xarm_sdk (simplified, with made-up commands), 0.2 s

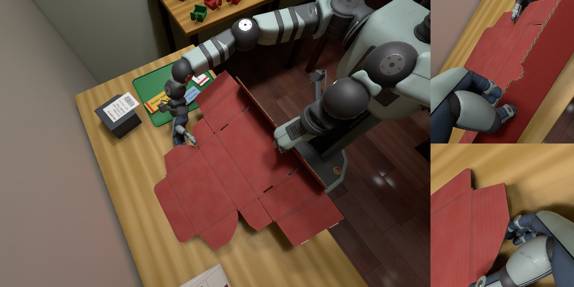R 661 -217 64, 3 98 -20, 50 -19 -84, 75, tips 13 -5 105, 17 83 105, 4 83 105, -10 84 102. L 456 -12 243, -33 3 -94, -90 29 32, 0, tips 15 -39 102, 17 -49 105, 5 -46 104, -10 -45 103. Base. Camera 731 77 759, -20 -33 -92, -82 57 -3
right.set_servo_cartesian([660.8, -216.6, 64.3, -103.5, -29.9, 5.2])
right.set_gripper_position(794)
right.move_thumb(12.7, -4.7, 104.6)
right.move_index(17.2, 83.3, 105.0)
right.move_middle(3.6, 83.2, 105.2)
right.move_ring(-10.5, 83.6, 102.2)
left.set_servo_cartesian([456.5, -12.2, 242.7, 161.1, -4.0, -106.5])
left.set_gripper_position(0)
left.move_thumb(14.8, -38.7, 101.8)
left.move_index(16.9, -48.5, 104.8)
left.move_middle(4.8, -46.4, 103.9)
left.move_ring(-10.4, -44.8, 102.6)
base.move(0.0, 0.0, 0.0)

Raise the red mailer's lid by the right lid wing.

right.set_servo_cartesian([665.8, -211.7, 63.5, -103.7, -30.9, 4.6])
right.set_gripper_position(690)
right.move_thumb(12.7, 0.3, 104.6)
right.move_index(17.2, 76.9, 105.0)
right.move_middle(3.6, 78.2, 105.2)
right.move_ring(-10.5, 78.7, 102.2)
left.set_servo_cartesian([456.8, -11.6, 219.2, 163.5, -3.6, -106.4])
left.move_thumb(16.5, -64.2, 85.8)
left.move_index(15.9, -26.2, 93.3)
left.move_middle(4.0, -37.8, 99.3)
left.move_ring(-10.4, -45.1, 102.5)
